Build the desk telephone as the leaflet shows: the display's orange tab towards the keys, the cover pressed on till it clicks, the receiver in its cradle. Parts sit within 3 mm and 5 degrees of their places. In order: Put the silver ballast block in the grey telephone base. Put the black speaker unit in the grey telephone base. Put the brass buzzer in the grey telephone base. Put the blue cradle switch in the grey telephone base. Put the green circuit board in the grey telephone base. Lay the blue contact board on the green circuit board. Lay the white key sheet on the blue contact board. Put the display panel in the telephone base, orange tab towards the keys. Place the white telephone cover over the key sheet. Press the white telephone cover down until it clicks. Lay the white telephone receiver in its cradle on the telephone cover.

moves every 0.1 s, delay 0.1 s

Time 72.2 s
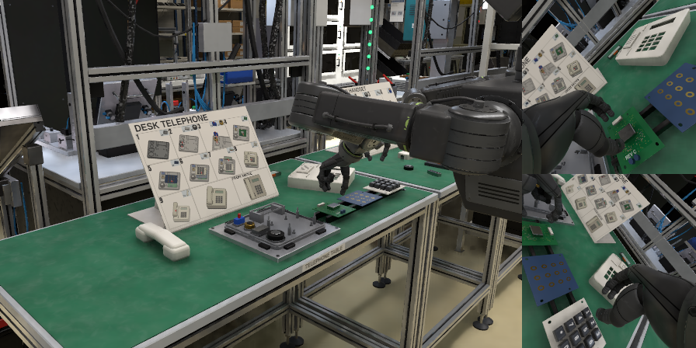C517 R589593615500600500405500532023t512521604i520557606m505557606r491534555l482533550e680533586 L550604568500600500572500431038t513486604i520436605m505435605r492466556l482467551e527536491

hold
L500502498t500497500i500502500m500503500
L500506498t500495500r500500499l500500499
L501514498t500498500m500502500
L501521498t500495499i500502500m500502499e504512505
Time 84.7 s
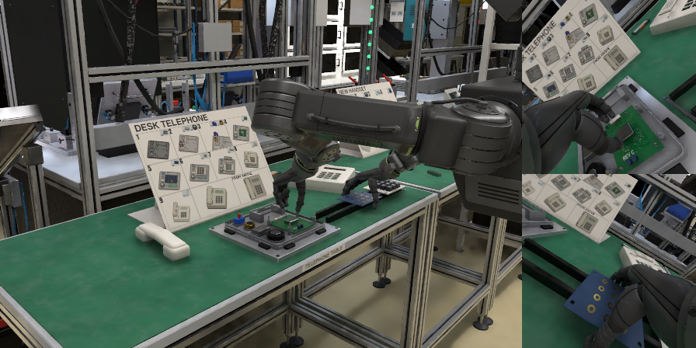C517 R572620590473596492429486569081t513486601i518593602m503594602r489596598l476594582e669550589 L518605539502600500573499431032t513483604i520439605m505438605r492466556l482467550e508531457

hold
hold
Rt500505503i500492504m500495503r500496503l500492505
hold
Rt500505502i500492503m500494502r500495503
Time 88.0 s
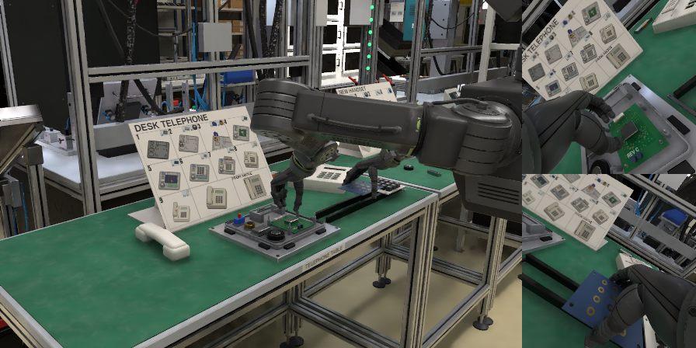C517 R571611589473596492429486569081t512489603i518589604m503587606r490588602l476589585e669545589 L515604536502600500574499432032t513483604i520439605m505438605r492466556l482467550e507530451

R477493476500500499500 L451478448500493500500
R471492471 L446475443500492500500
R467491467501500499500e458499503 L445474442500492500500
R465490465e451499500 L444474441500492500500
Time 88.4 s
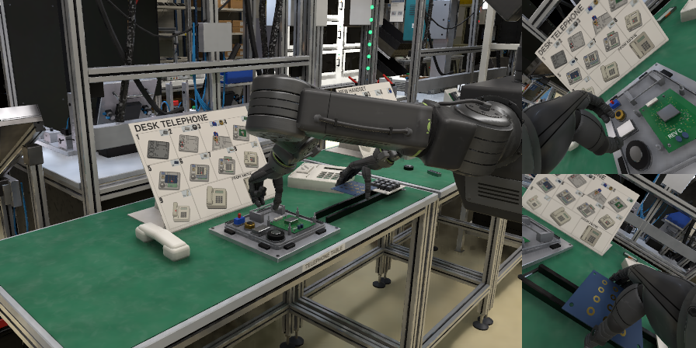C517 R563609581474596492429487569081t512489603i518589604m503587606r490588602l476589585e658546590 L499596520502600501579499438032t513483604i520439605m505438605r492466556l482467550e507527430

R464489464 L444474441499492500500
R464489464 L444474441499492500500
R464490464501500499500 L445474442499492501500e514503455
R464490464t501504502i499496502m501498500r499498501 L450476446500493501500e513503464
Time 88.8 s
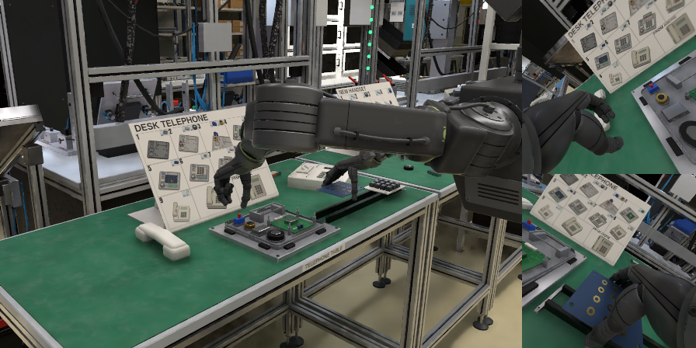C517 R551606570475596493429486569081t512489603i518589604m503587606r490588602l476589585e643546590 L480588501502600501584498445032t513483604i520439605m505438605r492466556l482467550e511529412

R463490464 L456479453500494501500
R463490464e451498485 L468484465500495500500
R464490464i500497501r500499500e450497481 L479489477
R464489464501501500500t500506502m499499500r501502499 L489494488
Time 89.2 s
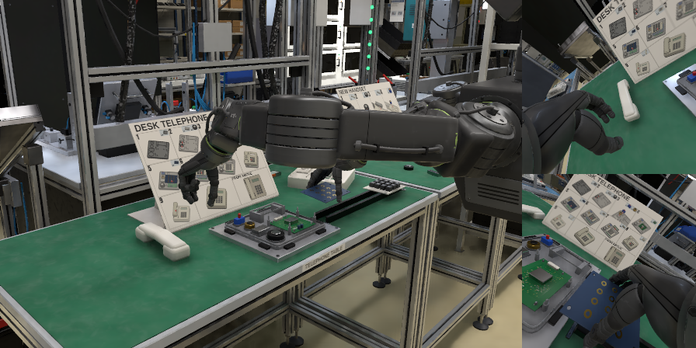C517 R539603558476597494429487569081t513491604i517586605m504585606r489586603l476589585e626545585 L466582487502600501587499451032t513483604i520439605m505438605r492466556l482467550e514530404

R465490465t499506502i500497501m499497500r501502499
R466491466t499503500i500499500m499499500r500499499l500498501 L500498498
R468493467500500499500t500503500i500496500m500496500r500495500l500496502
R471497470t500502499i500499499m500496499r500495500l500497502e466502476
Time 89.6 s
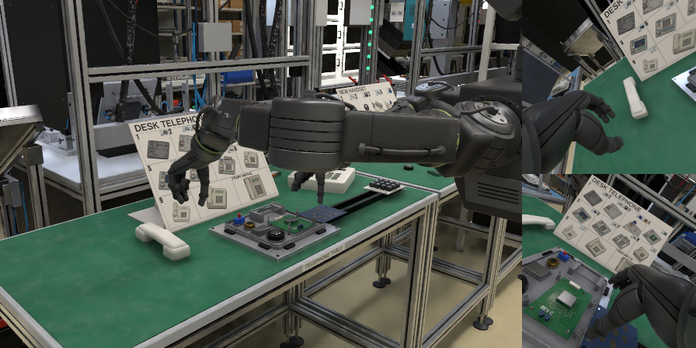C517 R527600547476597495429487569074t513497605i517583606m503583606r489587602l477587586e612545578 L464581484502600501588499452032t513483604i520439605m505438605r492466556l482467550e514530403

R476502475t500503500i500501499m500496500r500494500l500499500e470502477
R482508481t500504500i500503498m500495500r500495500
R488514487t500505500i500503498m500495500r500495500l500498501
R493518492i500508498m500495500r500495500l500495502
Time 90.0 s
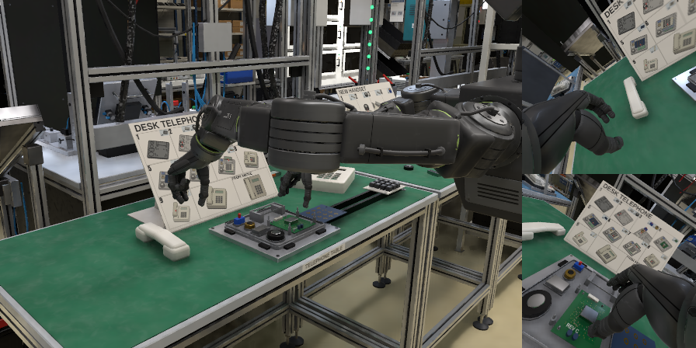C517 R519601539478597494429488569066t513500605i517579607m503578605r490580602l477583588e604546571 L464581484502600501588499452032t513483604i520439605m505438605r492466556l482467550e514530403

R497519496t500504500m500495500r500495500l500495502
R500518498t500504500m500495500r500495500l500495502
R501515499t500504500m500495500r500495500l499495501
R501510500t500504500m500495500r500495500l499495500
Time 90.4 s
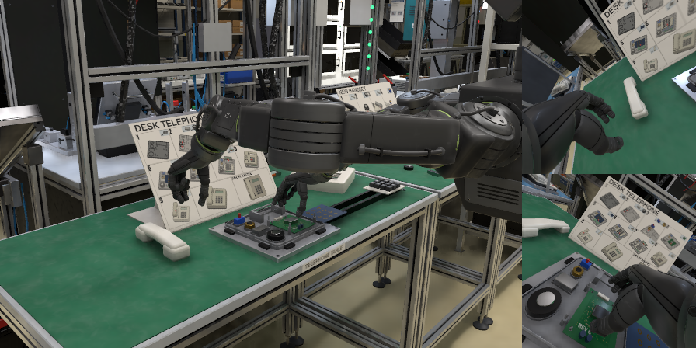C517 R517607538477597494429487569061t513505605i517587605m503571605r490574602l478575592e603550569 L464581484502600501588499452032t513483604i520439605m505438605r492466556l482467550e514530403

R501507500t500504500m500495500r500495500
Rt500504500m500495500r500495500
Rm500495500r500495500l500497500
Rt500504500m500495500r500495500l500494500
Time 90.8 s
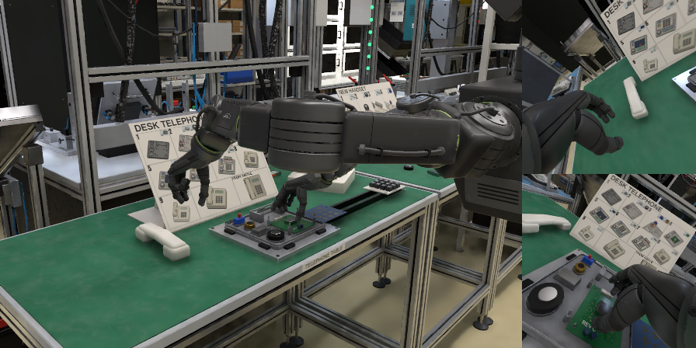C517 R517610538477597494429487569054t513510605i517587605m503565605r490568602l477571591e603552569 L464581484502600501588499452032t513483604i520439605m505438605r492466556l482467550e514530403

R502499500m500495500r500495500
Rt500504500m500495500r500495500l500496500
Rt500503500m500495500r500495500l500495500
Rt500504500m500495500r500495500l500495500
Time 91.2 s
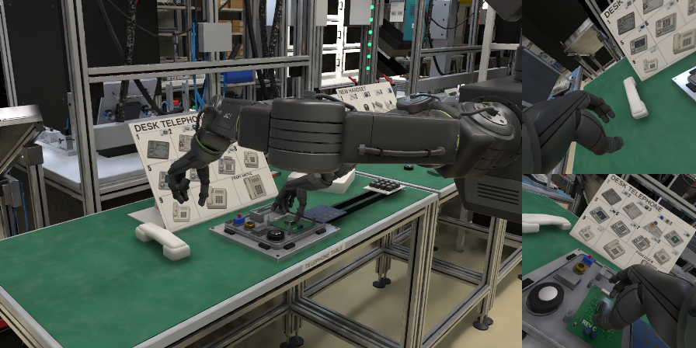C517 R517610538477597494429487569047t513514605i517587605m503559605r490561602l477564592e603552569 L464581484502600501588499452032t513483604i520439605m505438605r492466556l482467550e514530403

Rt500504500m500495500r500495500l500495500
Rt500504500m500495500r500495500l500495500
Rt500504500m500495500r500495500l500495500
Rt500504500m500495500r500495500l500495500
